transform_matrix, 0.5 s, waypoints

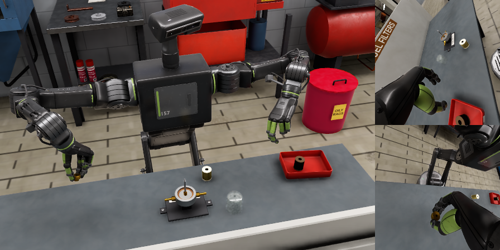R 342 -379 173, 31 -16 -94, -73 59 -34, 17, tips 15 30 124, 24 62 125, 7 62 125, -10 43 56, -22 42 51. L 323 327 179, 18 13 -97, -54 84 1, 51, tips 15 -14 124, 23 -80 125, 7 -80 125, -10 -40 66, -21 -40 59. Base. Camera 1215 -175 967, -79 15 -60, 21 98 -4
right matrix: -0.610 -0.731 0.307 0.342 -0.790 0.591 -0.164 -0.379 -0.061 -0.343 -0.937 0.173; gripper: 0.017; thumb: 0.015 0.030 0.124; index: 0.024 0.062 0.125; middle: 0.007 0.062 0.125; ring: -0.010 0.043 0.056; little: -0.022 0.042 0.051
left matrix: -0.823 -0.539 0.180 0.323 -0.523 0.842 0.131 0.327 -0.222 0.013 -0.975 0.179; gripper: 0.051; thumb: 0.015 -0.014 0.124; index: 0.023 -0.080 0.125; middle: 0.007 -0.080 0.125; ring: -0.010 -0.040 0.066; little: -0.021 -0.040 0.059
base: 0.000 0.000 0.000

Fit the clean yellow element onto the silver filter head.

right matrix: -0.610 -0.731 0.307 0.343 -0.790 0.591 -0.163 -0.380 -0.062 -0.342 -0.938 0.173; gripper: 0.002; thumb: 0.017 0.048 0.118; index: 0.022 0.051 0.121; middle: 0.006 0.054 0.121; ring: -0.010 0.043 0.055; little: -0.021 0.041 0.052
left matrix: -0.971 -0.005 0.238 0.302 -0.010 1.000 -0.020 0.134 -0.237 -0.022 -0.971 0.174; thumb: 0.015 -0.013 0.125; middle: 0.006 -0.081 0.125; little: -0.022 -0.039 0.060
